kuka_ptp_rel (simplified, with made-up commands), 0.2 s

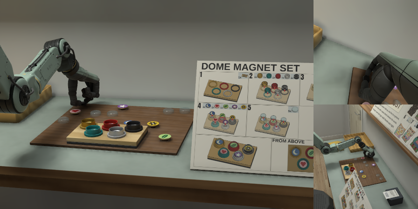R joints -3 27 77 -15 -70 24, 759 8 17, 0 1 -100, 94 -35 0, 8, tips 23 36 128, 24 74 131, 8 52 84, -13 49 74. Torso joints 632. Base. Camera -882 -771 622, 90 28 -32, 28 -96 -3

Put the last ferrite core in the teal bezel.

PTP_REL {A1 1.13, A2 -2.57, A3 8.58, A4 1.09, A5 -5.56, A6 -2.59}
GRIP(0.0)
SET_thumb({thumb_x -0.4, thumb_y 1.7, thumb_z 0.1})
SET_index({index_x 0.0, index_y -1.2, index_z -0.5})
SET_middle({middle_x 0.0, middle_y 0.0, middle_z -2.1})
SET_ring({ring_x 0.0, ring_y 0.0, ring_z -2.6})
